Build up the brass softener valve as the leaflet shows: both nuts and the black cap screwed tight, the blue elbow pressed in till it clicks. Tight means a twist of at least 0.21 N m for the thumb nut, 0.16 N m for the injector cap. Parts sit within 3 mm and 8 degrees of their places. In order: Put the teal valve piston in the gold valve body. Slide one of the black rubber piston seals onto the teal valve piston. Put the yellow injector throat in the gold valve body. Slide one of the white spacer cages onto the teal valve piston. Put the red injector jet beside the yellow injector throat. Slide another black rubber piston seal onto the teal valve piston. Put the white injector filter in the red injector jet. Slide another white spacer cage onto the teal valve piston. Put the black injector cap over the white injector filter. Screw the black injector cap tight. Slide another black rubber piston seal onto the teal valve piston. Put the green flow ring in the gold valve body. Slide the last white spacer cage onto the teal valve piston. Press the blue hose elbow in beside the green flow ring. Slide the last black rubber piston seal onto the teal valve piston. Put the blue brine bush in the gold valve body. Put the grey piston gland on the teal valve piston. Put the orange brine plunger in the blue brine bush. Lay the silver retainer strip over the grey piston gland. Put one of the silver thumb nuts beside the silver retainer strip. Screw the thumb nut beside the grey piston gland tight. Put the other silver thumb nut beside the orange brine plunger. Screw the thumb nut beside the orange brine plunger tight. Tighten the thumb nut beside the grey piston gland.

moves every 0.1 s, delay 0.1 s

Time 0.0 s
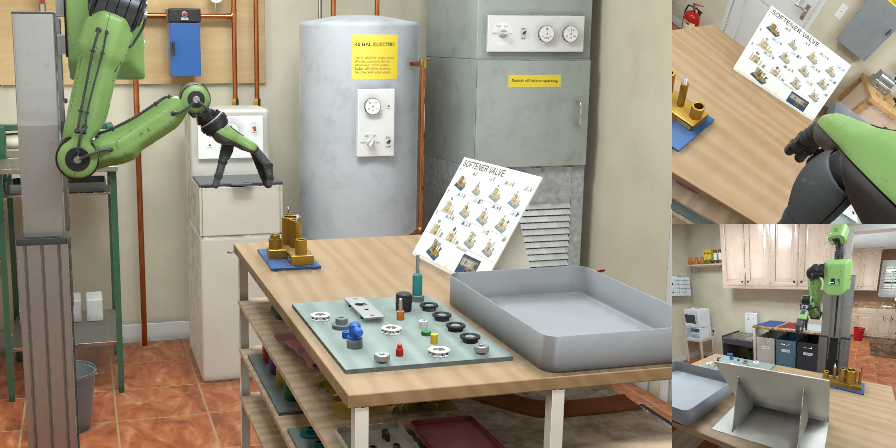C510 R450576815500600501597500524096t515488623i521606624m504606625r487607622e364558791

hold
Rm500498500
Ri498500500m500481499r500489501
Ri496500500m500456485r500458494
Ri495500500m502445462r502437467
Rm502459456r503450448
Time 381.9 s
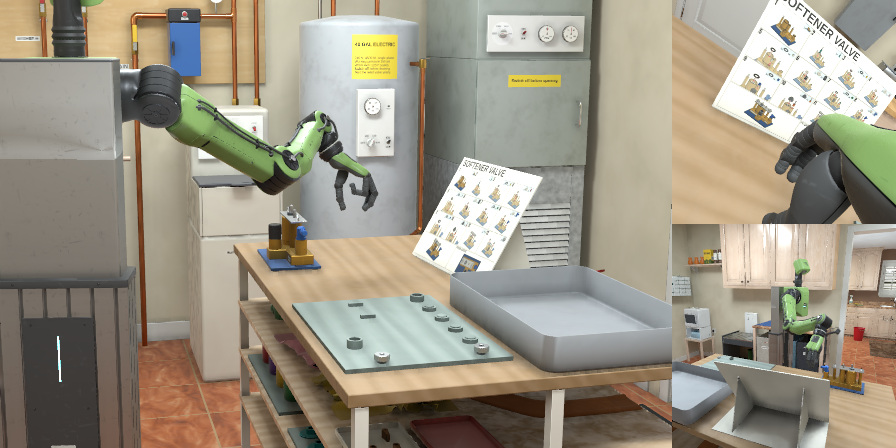C510 R523599864498600493600502500040t515519624i524575625m506575625r490540566e476567796

B500500421
B500500418
R500500499 B500500416
B500500416
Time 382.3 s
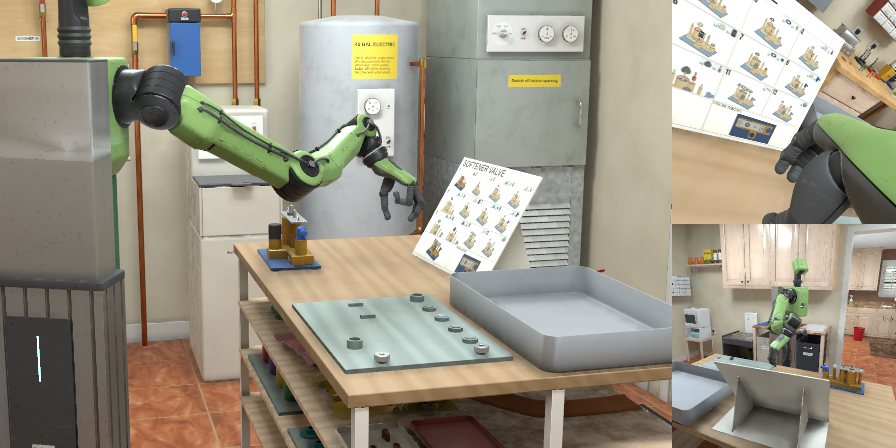C510 R549598825497600494597502476040t515519624i524575625m506575625r490540566e487567770

B500500416
B500500417
B500500419
B500500422
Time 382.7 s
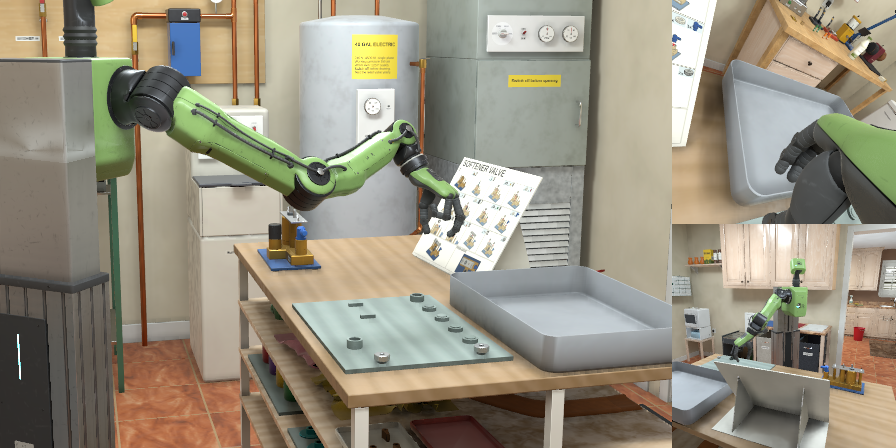C510 R565598778495600495588502453040t515519624i524575625m506575625r490540566e491567741

B500500426
B500500430
B500500436
R499499501 B500500442
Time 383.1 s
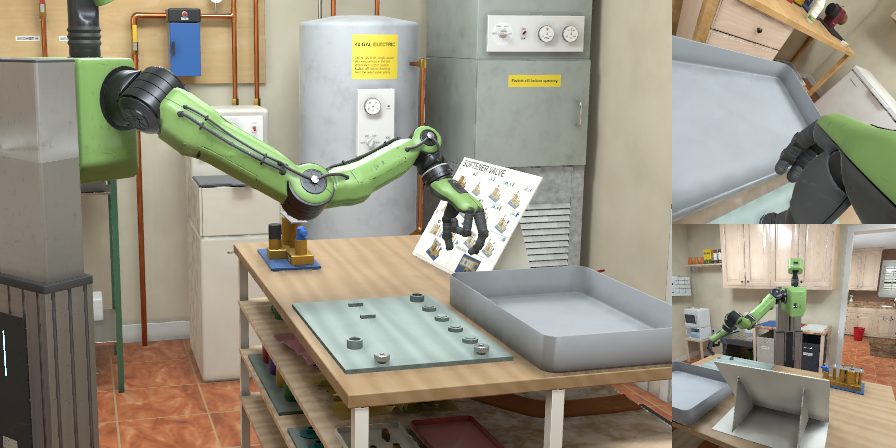C510 R569598736494600496576502435040t515519624i524575625m506575625r490540566e489567716

B500500449
B500500456
R500500501 B500500463
B500500471
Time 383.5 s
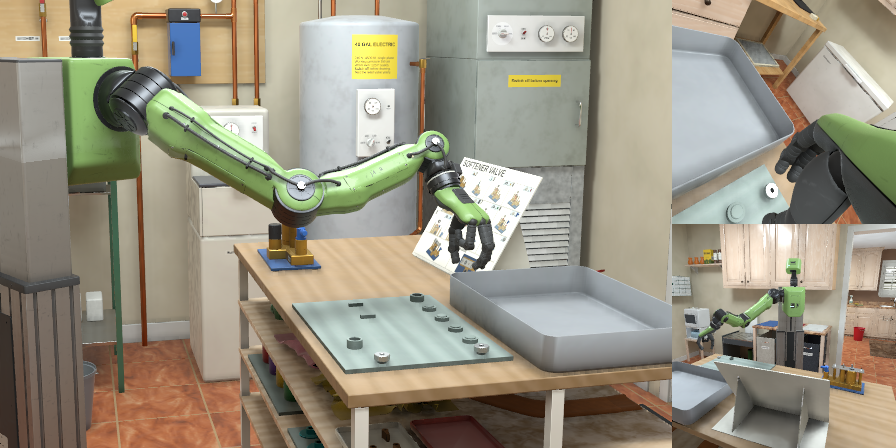C510 R567598708494600497566502425040t515519624i524575625m506575625r490540566e485567701

R499500501 B500500480
R499500501 B500500489
R499500502
hold
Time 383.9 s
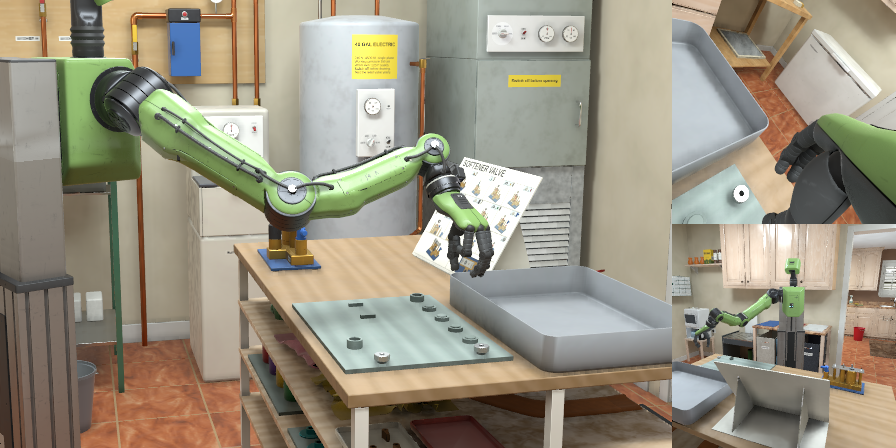C510 R565598698494600497562502421040t515519624i524575625m506575625r490540566e483567696

hold
hold
hold
R503510498500499500500
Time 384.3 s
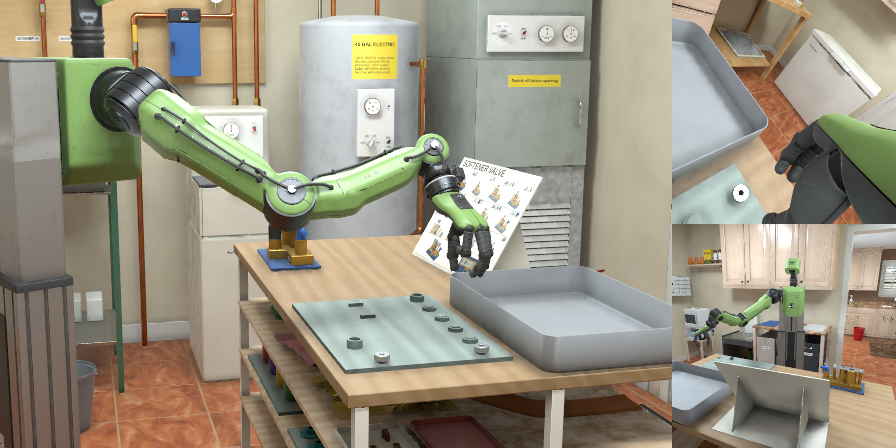C510 R564598698494600497562502421040t515519624i524575625m506575625r490540566e483568696

R507521495500498499500
R511531492501498498500
R513537490501497498500
R511541489501497497500
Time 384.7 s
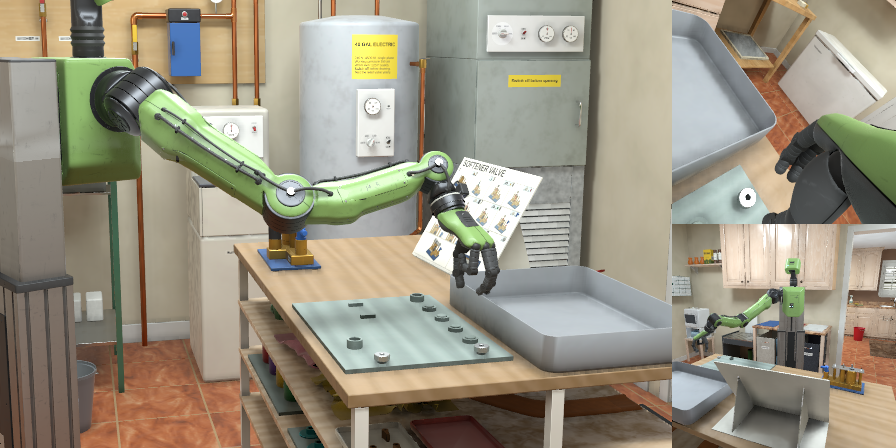C510 R568608695495600498564501423041t515519624i524575625m506575625r490540566e483569697

R509540489501497497500
R507533491501497497500
R505524493501498498500
R502513496
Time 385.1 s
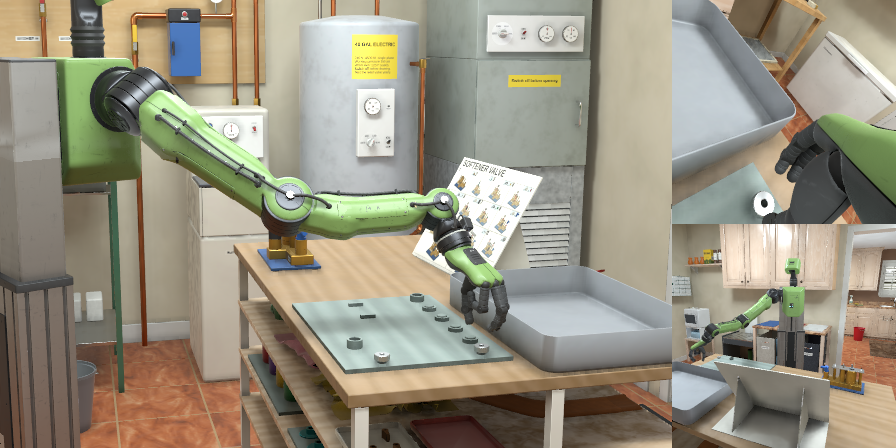C510 R572625691498600500567501426041t515519624i524575625m506575625r490540566e482570698

R500504499500499499500
hold
hold
R500499500
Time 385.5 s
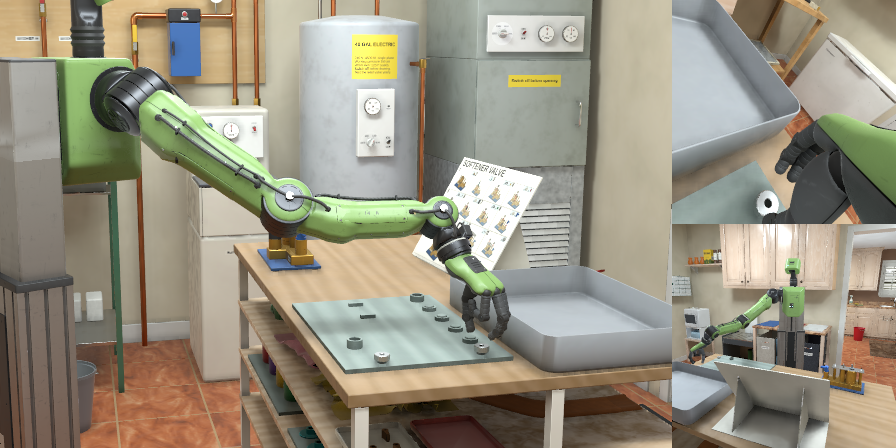C510 R572626691499600500568500427041t515519624i524575625m506575625r490540566e482571698

hold
R500499499
hold
hold
R500500500
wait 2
R500508501500498500500
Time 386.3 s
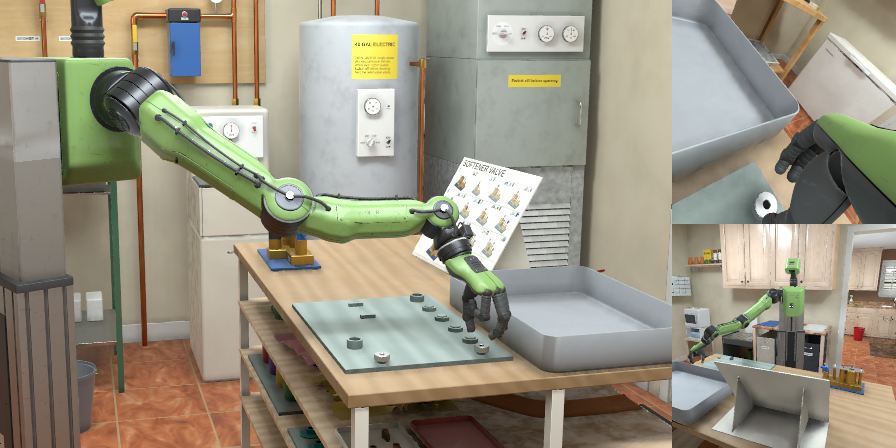C510 R572626690499600499568500426041t515519624i524575625m506575625r490540566e482570698

R499516501500496500500
R499516501500496500500
R500512501500497500500
R500509501500498500500
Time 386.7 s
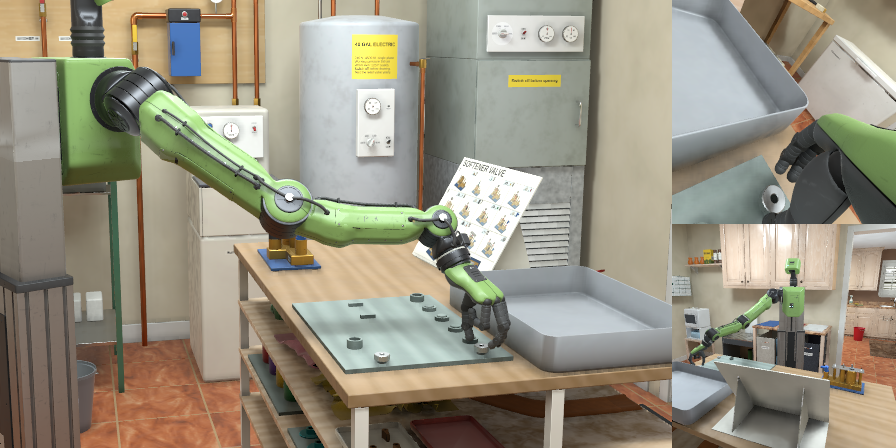C510 R572631690499600499571500430041t515519624i524575625m506575625r490540566e481572699

R500506501500498500500
R500503500
hold
hold
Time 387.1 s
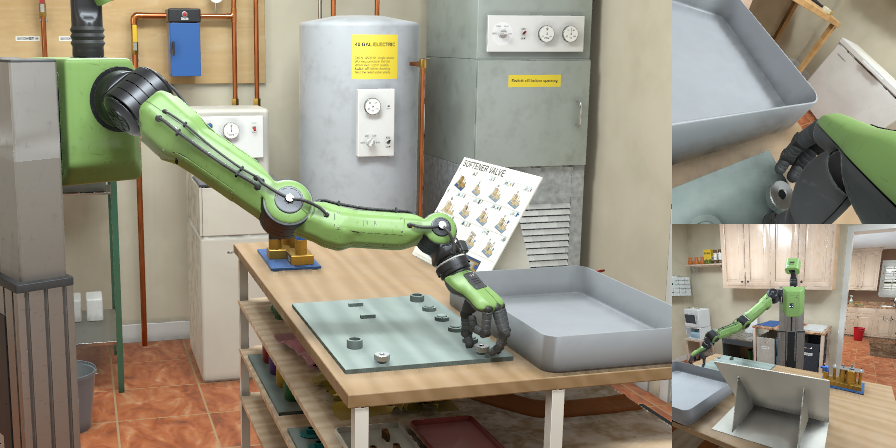C510 R572634691499600499573500431041t515519624i524575625m506575625r490540566e481572700

Rt500504500i500496500m500496500
Rt500505500i500495500m500495500
Rt500505500i500495500m500495500
Rt500505500i500495500m500495500
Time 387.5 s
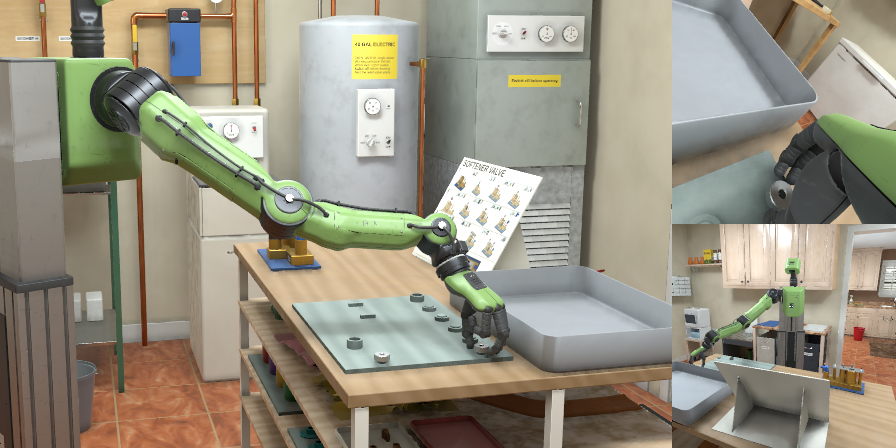C510 R572634691499600499573500431032t515523624i524570625m506570625r490540566e481572700

Rt500504500i500495500m500495500
Rt500504500i500495500m500495500
Rt500505500i500495500m500495500
Rt500500499i500495500m501500500
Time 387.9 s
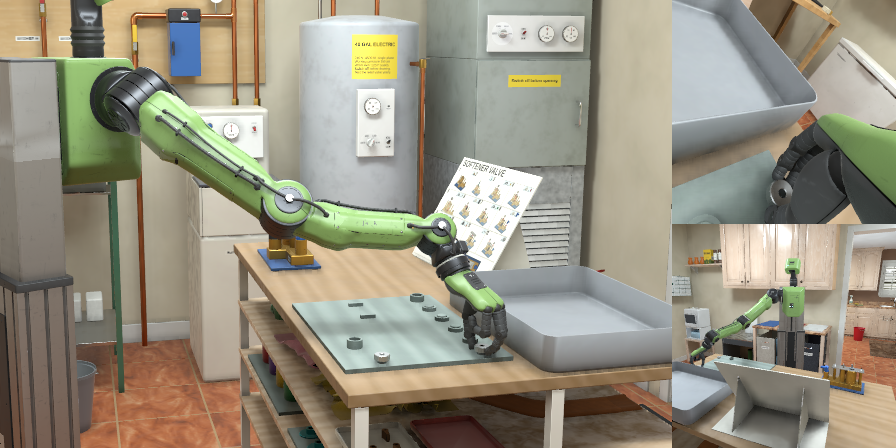C510 R572634691499600499573500431023t515527625i524565626m506565626r490540566e481572700

Rt500503499i500499499m500499499
Rt500507498i499498499m500497499r500500498
Ri499499499r500500497
Rt500505499m500498499
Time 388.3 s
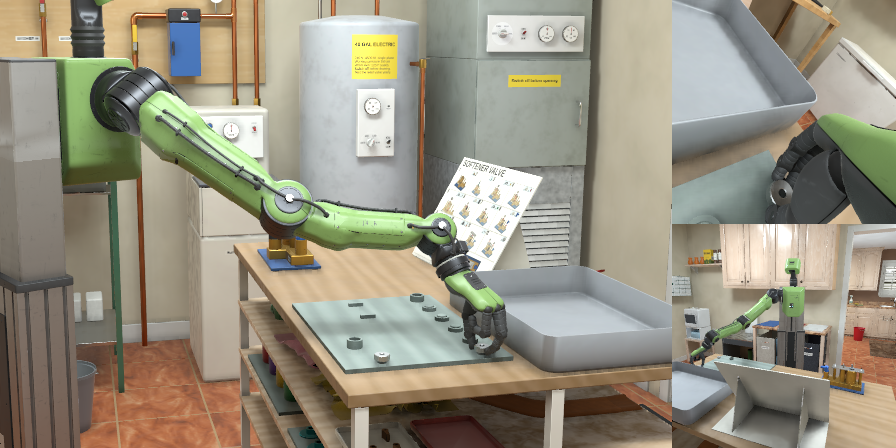C510 R572634691499600499573500431022t515527624i524564625m507565625r490540565e481572700

Rr500500497
hold
Rr500501498
R500498500
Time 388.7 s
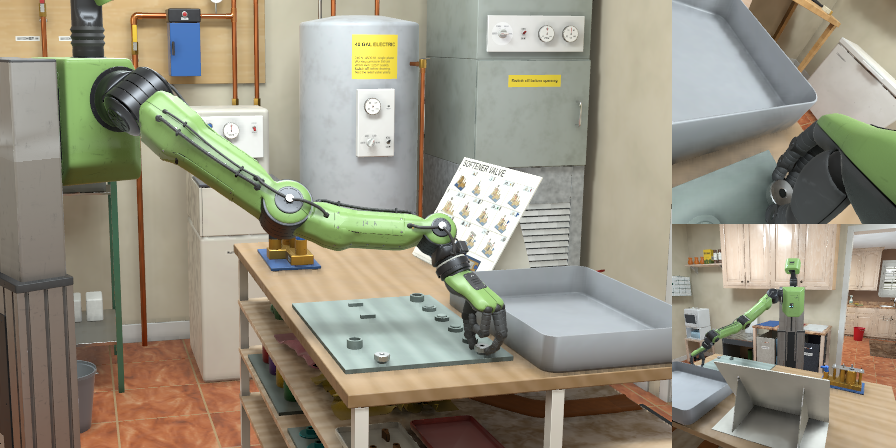C510 R572634691499600499573500431022t515527624i524564625m507565625r490541562e481572700

R500492501500502500500
R500485503500503500500
R501480514500499501500t501505499r500500499
R502478528500493502500m500497499
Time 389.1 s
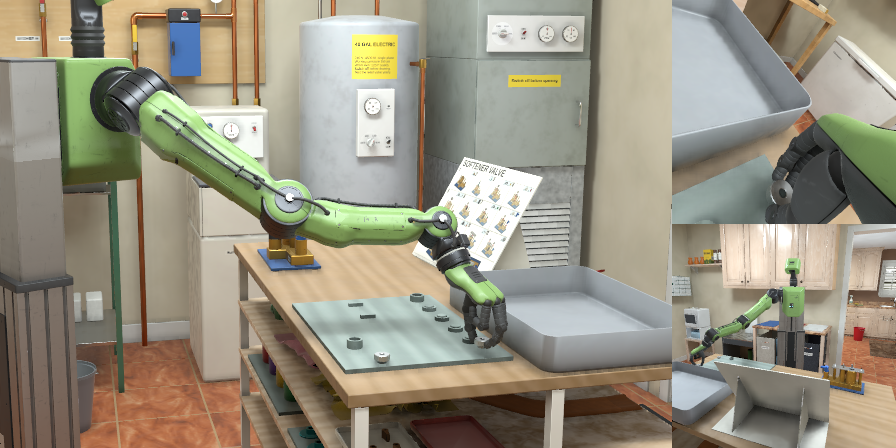C510 R572628693498600499572501430022t515527624i523564625m507565625r490541561e481571699

R503476539500489502500
R502474543500487502500t500506499r500500499
R502473545500486502500i500497499
R502474545501486502500
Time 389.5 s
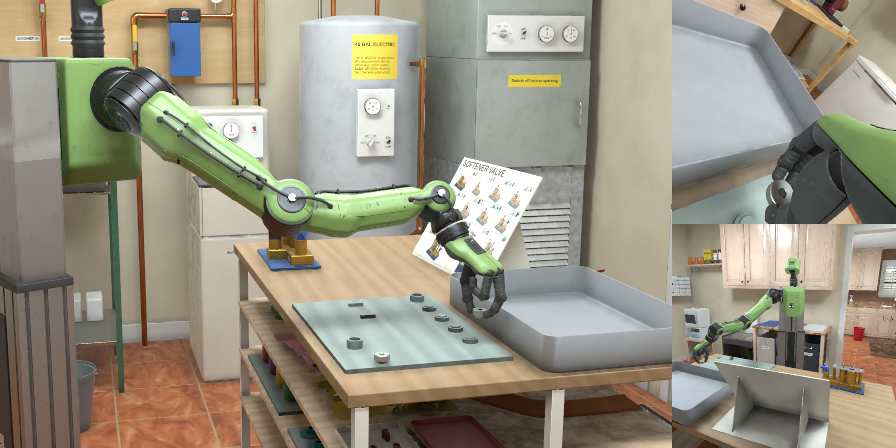C510 R573618710496600499583503444022t515527624i524564625m507565625r490541560e482571705

R503476547501486502500
R503476547502485501500
R503477546502486500500
R502478543501486500500
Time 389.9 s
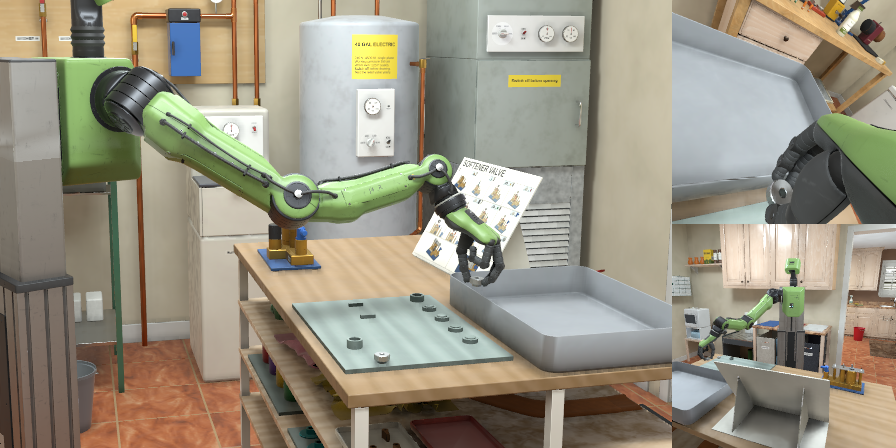C510 R574608730495600499593505463022t515527624i524564625m507565625r490541560e485569714

R501482536501488500500
R501487527501492500500
R501493515501496500500
hold
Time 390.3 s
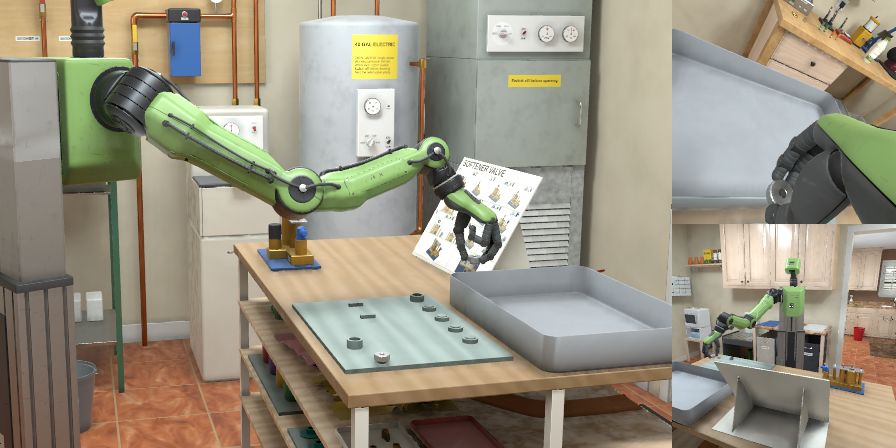C510 R575602741495600500597505476022t515527624i524564625m507565625r490541560e486567720

R500500501
hold
hold
hold
B500500502
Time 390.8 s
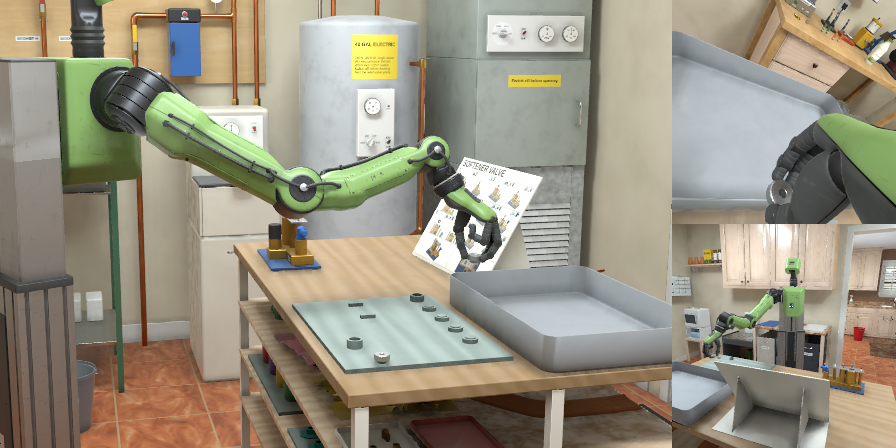C510 R575602742495600500597505476022t515527624i524564625m507565625r490541560e486567721

B500500509
B500500520
B500500532
R499500502 B500500542
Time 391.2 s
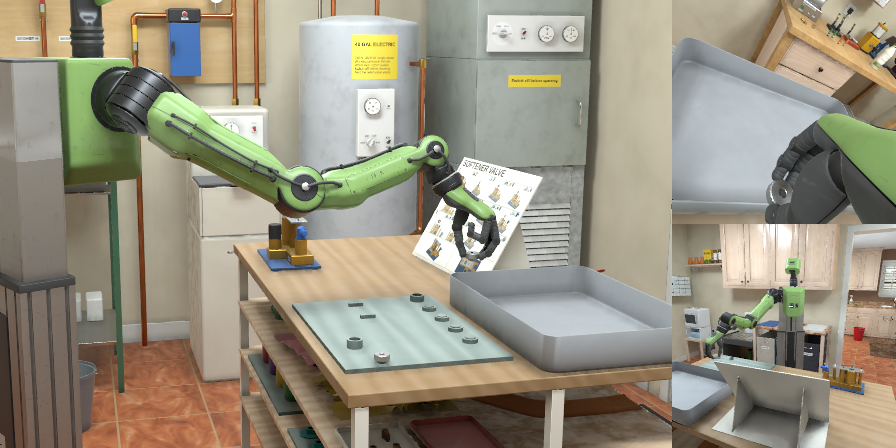C510 R574602752495600500598505481022t515527624i524564625m507565625r490541560e487567727

B500500551
R499499501 B500500559
R500499501500499500500 B500500566
B500500572
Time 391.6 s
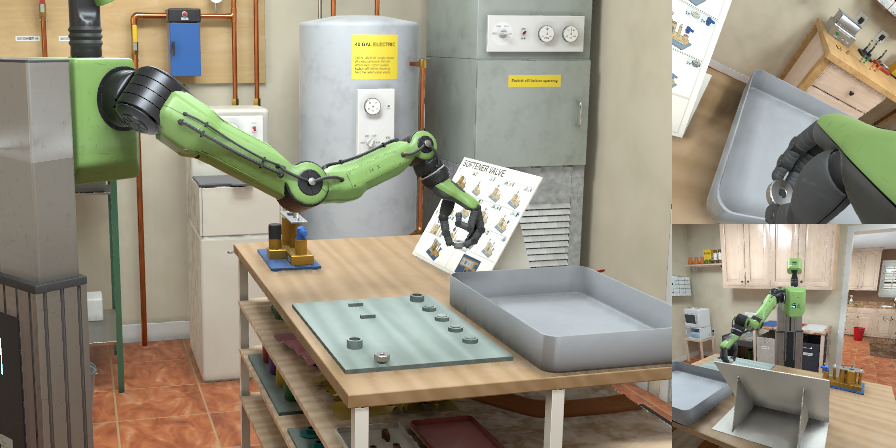C510 R570602781495600499600505495022t515527624i524564625m507565625r490541560e487567740

R499500501 B500500577
B500500580
B500500580
B500500580
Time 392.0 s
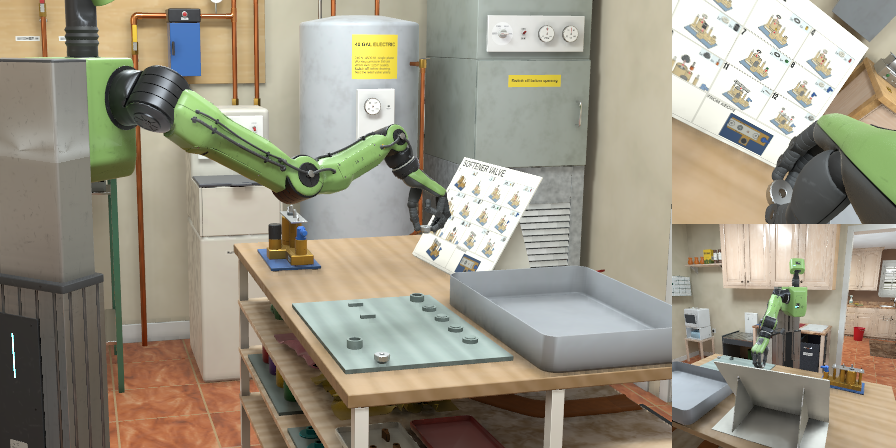C510 R552602831495600498597505522022t515527624i524564625m507565625r490541560e482567772

B500500579
B500500577
B500500572
B500500566
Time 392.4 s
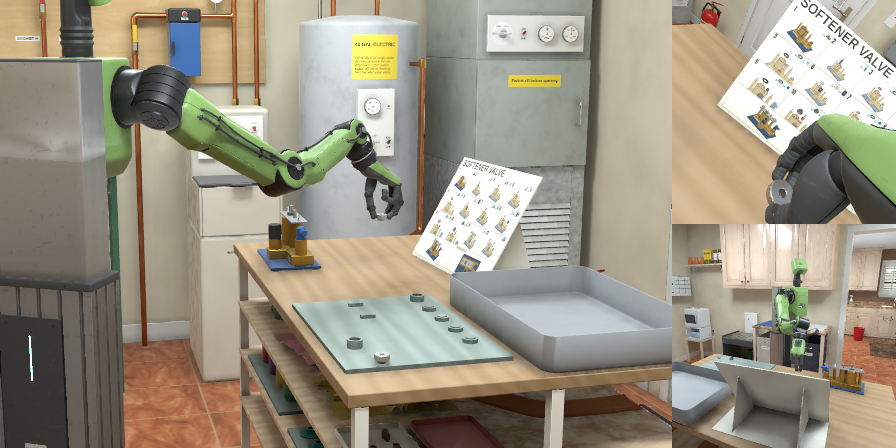C510 R526602869496600496590505543022t515527624i524564625m507565625r490541560e471567796

B500500558
R500499499 B500500550
B500500540
R501499500 B500500530
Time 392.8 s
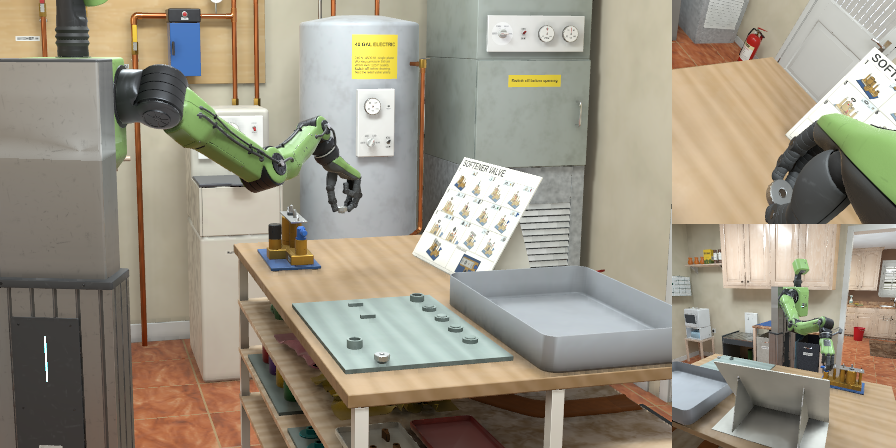C510 R506602889496600496583505555022t515527624i524564625m507565625r490541560e463567808

R501499500 B500500520
R501499499 B500500510
R501500499500501500500
R501500499
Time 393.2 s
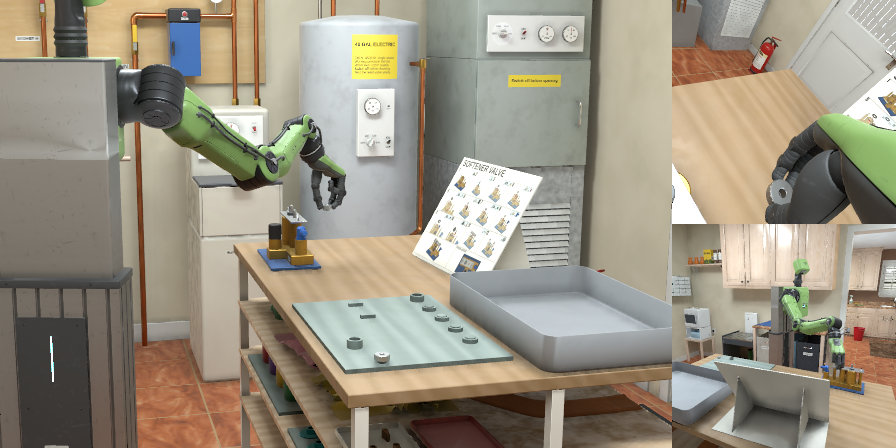C510 R499602896497600496580505559022t515527624i524564625m507565625r490541560e458567814

R500499500500500500500t501506499m499497499r500501499
hold
hold
hold
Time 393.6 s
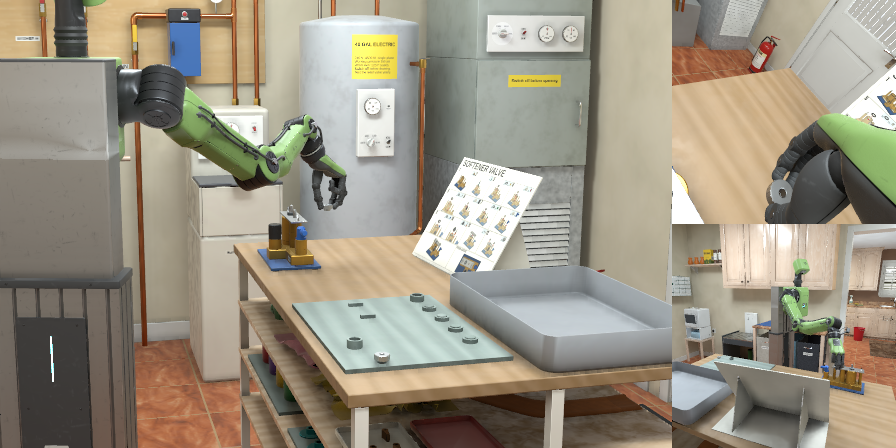C510 R499602895497600496581505559022t516527624i524564625m506565625r490542559e459567814

R493497507500496500500
R485494515501492500500
R477491523502489500500
R471489528502487500500
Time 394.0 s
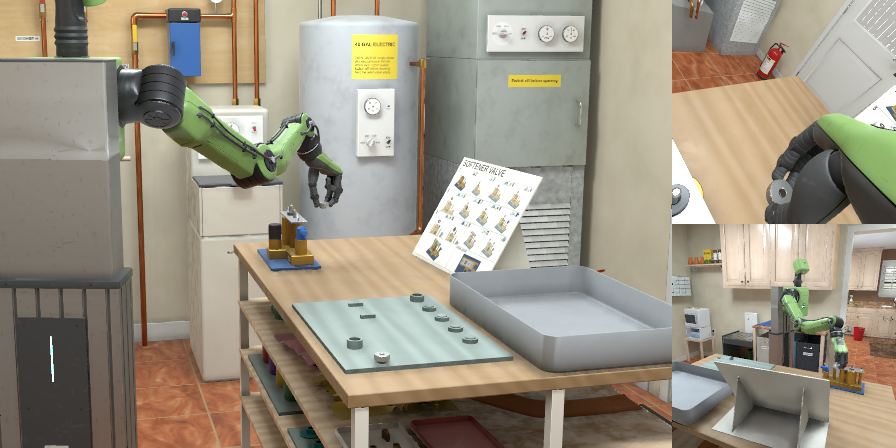C510 R494600901497600496574505567022t516528624i524564625m506565625r490542559e455565817

R468488530502485499500
R467489530502484499500
R467497528502485499500
R468505524501487499500
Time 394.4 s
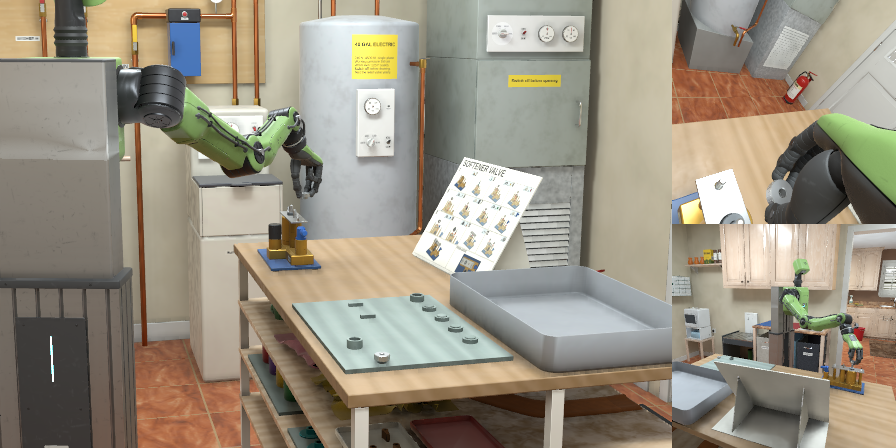C510 R480596914499600498558502582022t516528624i524564625m506565625r490542559e448560824

R474512516500490499500
R483514508500493499500
R492510503500496499500
hold
